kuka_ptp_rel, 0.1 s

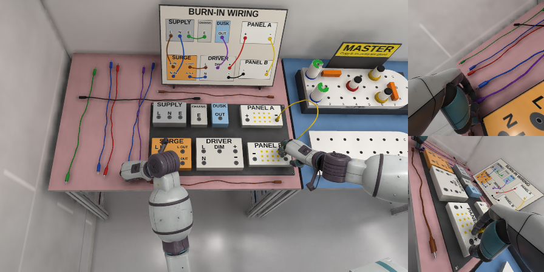R joints 82 80 -104 128 24 -40 55, 519 -334 55, 13 -9 -99, 92 39 9, 26, tips 21 36 154, 34 81 154, 9 82 155. L joints 23 -1 -5 105 -39 -106 65, 614 271 -7, -1 1 -100, -26 -96 -1, 0, tips 24 -45 132, 27 -70 135, 9 -56 79. Torso joints 552. Base. Camera 216 198 1201, 38 -18 -91, -28 -96 7

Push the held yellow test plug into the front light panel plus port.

R: GRIP(23.6)
L: GRIP(0.5)
